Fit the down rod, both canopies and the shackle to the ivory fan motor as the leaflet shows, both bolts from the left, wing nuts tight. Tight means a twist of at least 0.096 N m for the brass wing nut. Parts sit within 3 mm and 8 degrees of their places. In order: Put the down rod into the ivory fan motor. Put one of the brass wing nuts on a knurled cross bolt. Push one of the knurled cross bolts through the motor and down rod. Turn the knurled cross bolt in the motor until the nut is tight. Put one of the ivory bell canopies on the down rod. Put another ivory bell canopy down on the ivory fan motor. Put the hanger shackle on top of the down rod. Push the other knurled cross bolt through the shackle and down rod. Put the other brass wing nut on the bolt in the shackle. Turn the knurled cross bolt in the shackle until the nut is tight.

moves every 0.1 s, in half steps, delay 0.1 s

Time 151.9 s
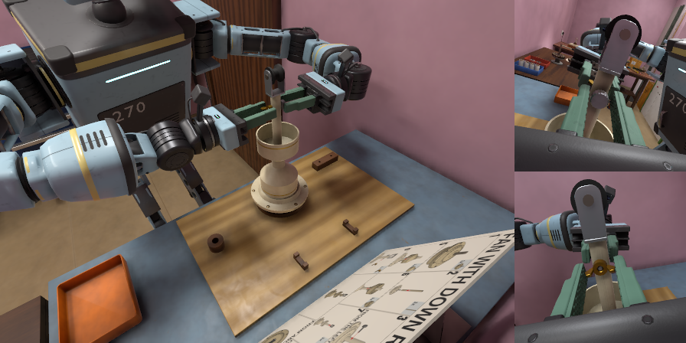C541 R501568376586499551550488414032e387554311 L507568379414496449451477584025e531569481

R500500500455500473500 L500500500598500557500e504466509
R500500500455500473500 L500500500596500556500
R500500500452500475500e505466505 L502500500596500556500
R500500500460500479500 L500500500583500549488
R500500500493500496500 L500500500516500510500
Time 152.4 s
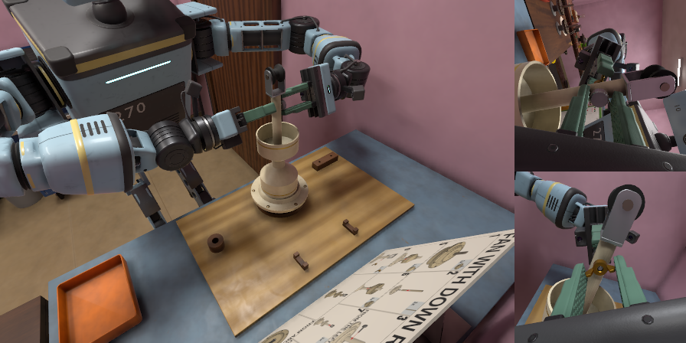C541 R501568376586500551542442430032e389547312 L507568379416498446485405526025e532561483

R500502500527500516500e498514498 L500500500446500467500
R500500500545500527500 L500500500409500447500
R500498500547500527500e495526495 L500498500402500443492e497526495
R500500500548500525500 L500498500402500443500
R500498500548500525500 L500498500402500443500
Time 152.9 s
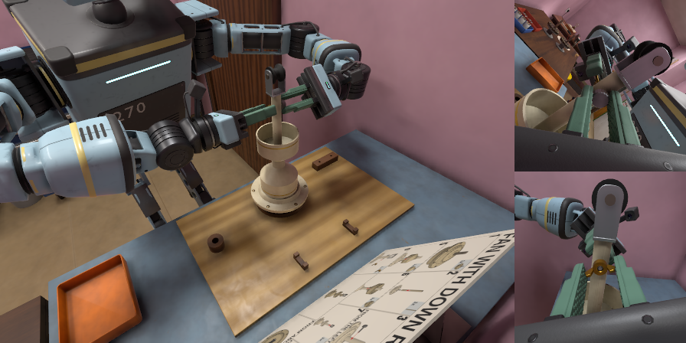C541 R501568376586499551549470418032e388550312 L507567379415496448459442571019e532565482

R500500500547500527500e497526497 L498500500402500445500e496528491
R500500500547500527500 L498500500402500445500
R500500500547500527500 L500500500402500443500
R500500500545500527500 L500500500404498444500
R500500500545500527500 L500500500404498444500e496522491
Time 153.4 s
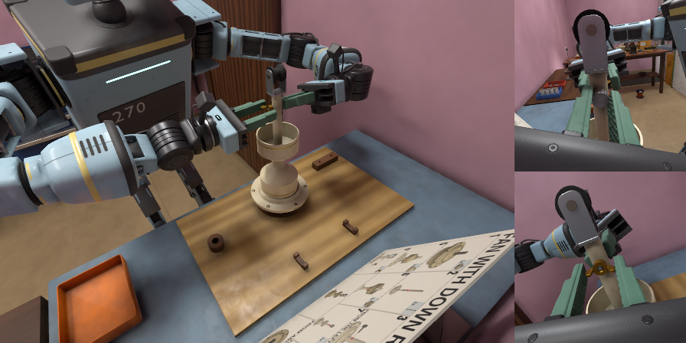C541 R501568376586499551550521416032e387557311 L507568379412496452455542579019e530572479

R500502500547500527500 L500500500402500443500
R500500500547500527500 L500500500402500443500e496518489
R500500500542500524500 L500500500409500449500
R500500502526500514500 L500498500442500468500
R500502500509500506500
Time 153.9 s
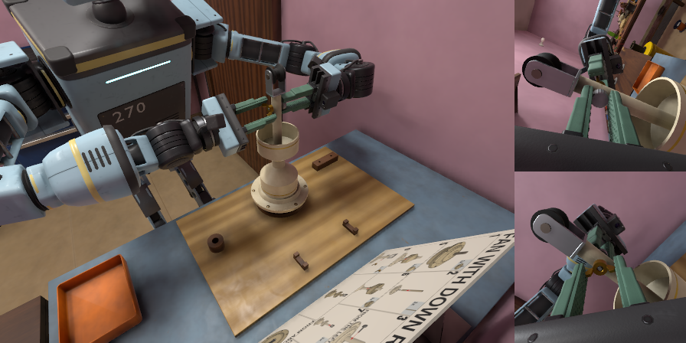C541 R501568376587498550540563433032e386562311 L507568380411500454493599513019e529578477

L500498500496500499500
R500502500500500500500
hold
R500500500497500497500 L500500500507500506514
R500500500476500486500 L500500500539500525507
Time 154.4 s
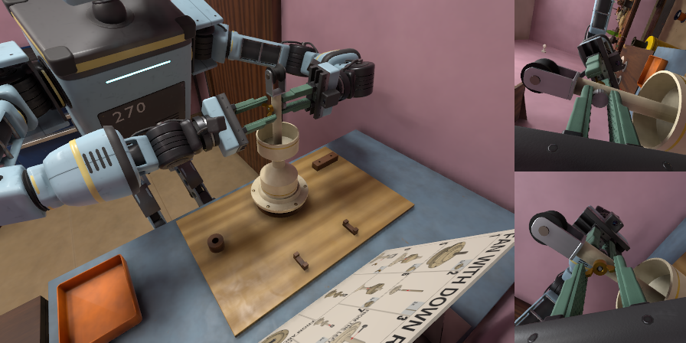C541 R501568376587498550539564434032e386563311 L507568380411500454495599510019e529579477

R500500500457500474500 L498500500576500546500
R500500500445500469500 L498498500594500556500e506474510
R500500500446500467500e502470498 L500500500596500556500
R500500500446500467500e506466501 L500500500596500556500
R500500500445500469500 L500502500598500557500
